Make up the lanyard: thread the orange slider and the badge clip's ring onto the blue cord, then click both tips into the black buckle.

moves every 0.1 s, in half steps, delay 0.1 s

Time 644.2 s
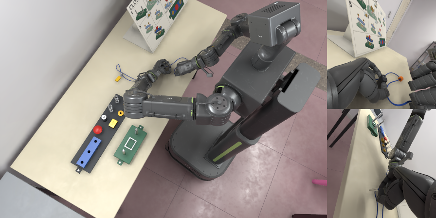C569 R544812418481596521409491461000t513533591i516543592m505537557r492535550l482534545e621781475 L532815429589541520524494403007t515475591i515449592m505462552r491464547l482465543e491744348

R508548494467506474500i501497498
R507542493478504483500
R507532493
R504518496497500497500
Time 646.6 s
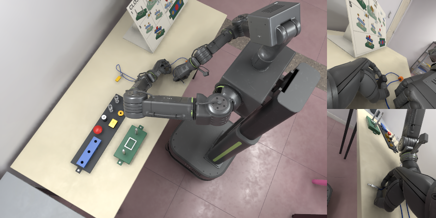C569 R546822415500600500406500465007t514526590i515553591m505537562r492534555l481534549e622781475 L532815429589541520524494403007t515475591i515449592m505462552r491464547l482465543e492744348

R501496496500462500500
R502498494500458500500
R502500494500458500500
R501500496500466500500
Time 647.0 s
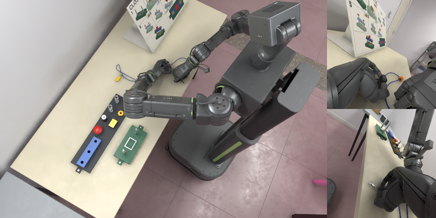C569 R546822414500600500415500447007t514526590i515553591m505537562r492534556l482533550e620778479 L532815429589541520524494403007t515475591i515449592m505462552r491464547l482465543e492744348

R501500496500476500500
R501500499500486500500
hold
hold
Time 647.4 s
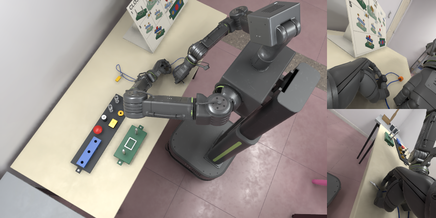C569 R546822414500600500425500434007t514526590i515553591m505537562r492534556l482533550e617775481 L532815429589541520524494403007t515475591i515449592m505462552r491464547l482465543e491744348

R501498499
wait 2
R501500499
R501502499
R500504497
hold
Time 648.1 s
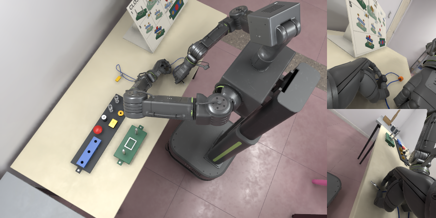C569 R546822414500600500426500433007t514526590i515553591m505537562r492534556l482533550e617774481 L532815429589541520524494403007t515475591i515449592m505462552r491464547l482465543e491744348

hold
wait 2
Rt500504500i500495500
hold
hold
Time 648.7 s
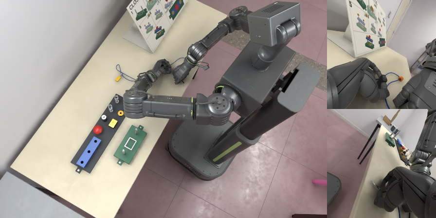C569 R546822414500600500425500433004t514528590i515551592m505537562r492534556l482533550e617775481 L532815429589541520524494403007t515475591i515449592m505462552r491464547l482465543e491744348

Rt500502500i500495500
Rt500502500
Rt500503500i500495500
Rt500503500i501495499
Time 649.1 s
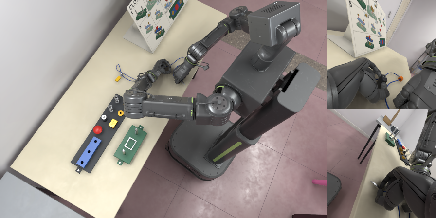C569 R546822414500600500425500433000t514530590i515547592m505537562r492534556l482533550e617775481 L532815429589541520524494403007t515475591i515449592m505462552r491464547l482465543e491744348

Rt500504500i500498500
Rt500502499i500498499r500500499
Rt501504498i501496498m500500497r500500497l500500498
Ri501495497
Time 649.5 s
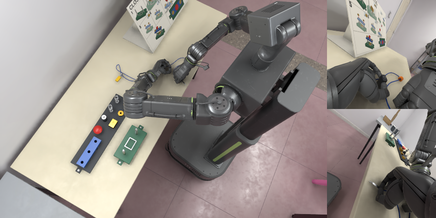C569 R546822414500600500425500433000t514533590i516544592m505537562r492534555l482533550e617775481 L532815429589541520524494403007t515475591i515449592m505462552r491464547l482465543e491744348

Rl501500498
Rm500500497r500500498l501500498
Rr500500498
Rm500500497r500500498l500500498
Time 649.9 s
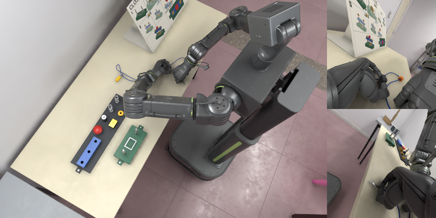C569 R546822414500600500425500433000t514533590i516543592m505537558r492534552l483533547e617775481 L532815429589541520524494403007t515475591i515449592m505462552r491464547l482465543e491744348

Rm500500497r500500498l500500498
Rr500500498
Rr500501498l500501498
hold
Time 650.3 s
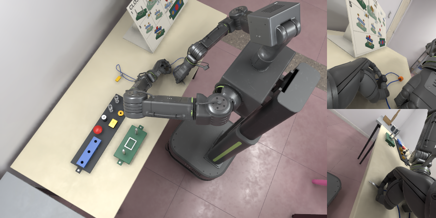C569 R546822414500600500425500433000t514533590i516543592m506537555r492534550l482533545e617775481 L532815429589541520524494403007t515475591i515449592m505462552r491464547l482465543e491744348

Rm500501499
Rr500501499l500501499
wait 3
R504486501
R507470504503500503500
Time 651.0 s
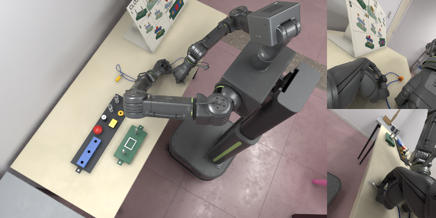C569 R546822414500600500425500433000t514533590i516543592m506538554r492535548l482535543e617775481 L532815429589541520524494403007t515475591i515449592m505462552r491464547l482465543e491744348

R506456508514500515500
R503450511526500528500
R499452513535500539500
R498454514539500543500t501505498i501495497e511504499
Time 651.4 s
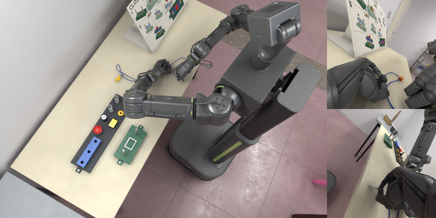C569 R546814416487598512426498433000t514533590i516543592m506538554r492535548l482535543e619774482 L532815429589541520524494403007t515475591i515449592m505462552r491464547l482465543e491744348

R496456513541500544500t501506497i501494496r499501499e510508495
R495458514541500544500i501493496m500500499e509510492
R495460514541502544500t501508496i502492495e512514489
R494464513541502544500t501509495i501491494
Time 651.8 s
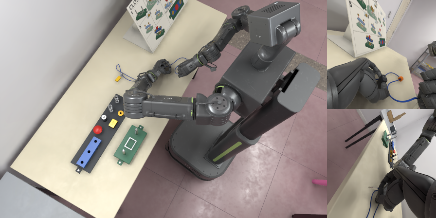C569 R545807419465588532426495432000t516533590i518543592m506538553r491536547l482535543e620775481 L532815429589541520524494403007t515475591i515449592m505462552r491464547l482465543e491744348

R490468515542502543500t500510495i500491494
R484474515542500543500
R477480517542500543500
R473486519541500544500t502510494i502490493
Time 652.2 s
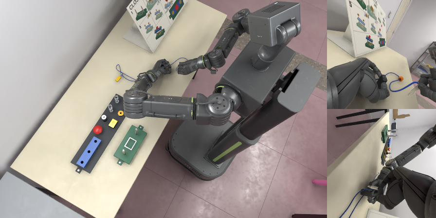C569 R541801423444563553428493431000t514534591i516543592m506538553r491536547l482535543e623778478 L532815429589541520524494403007t515475591i515449592m505462552r491464547l482465543e492744348

R467490519541500544500
R463494521541500544500e501514487
R463498521541500542500e497510489
R464502519535500536500e494508492
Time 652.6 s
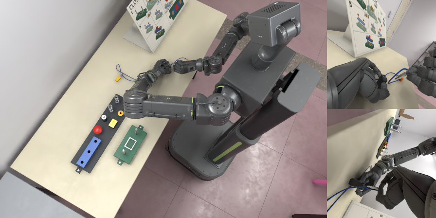C569 R536799426432537564429491430000t515534591i516543592m506538553r491536547l482535543e624781476 L532815429589541520524494403007t515475591i515449592m505462552r491464547l482465543e491744348

R473504516523500526500
R480508514512500513500 L503502500
hold
hold
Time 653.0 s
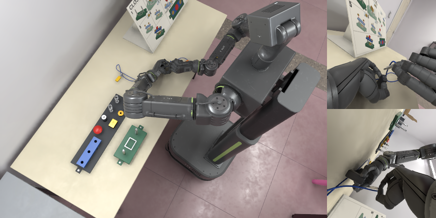C569 R530800430428518567430491429000t515534591i516543592m506538553r491536547l482535543e623782475 L532815429589541520524494403007t515475591i515449592m505462552r491464547l482465543e492744348

hold
hold
hold
hold
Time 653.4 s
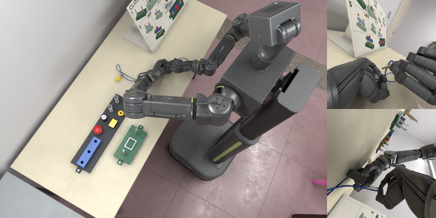C569 R530800430428518567430491429000t515534591i516543592m506538553r491536547l482535543e623782475 L532815430589541520524494403007t515476591i515449592m505462552r491464547l482465543e492744348

hold
R500498500497498497500
R501498501494498495500
R501496501488496489500
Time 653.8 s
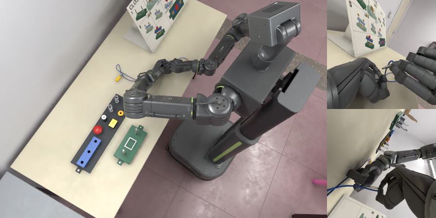C569 R530800430428519567431491428000t515534591i516543592m506538553r491536547l482535543e623782475 L532815430589541520524494403007t515476591i515449592m505462552r491464547l482465543e492744348

R501494501482496484500
R500494503478494480500
R499494504473492476500
R499496504472490475500
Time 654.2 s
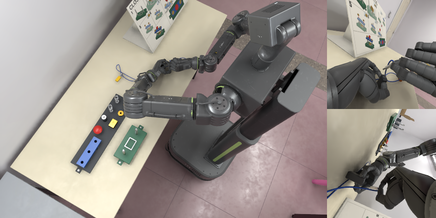C569 R530800430429533562432490428000t515534591i516543592m506538553r491536547l482535543e623779477 L532815430589541520524494403007t515476591i515449592m505462552r491464547l482465543e492744348

R499496504470492473500
R499496501472492475500e486460531
R499500501474492475500
R499500501477492477500
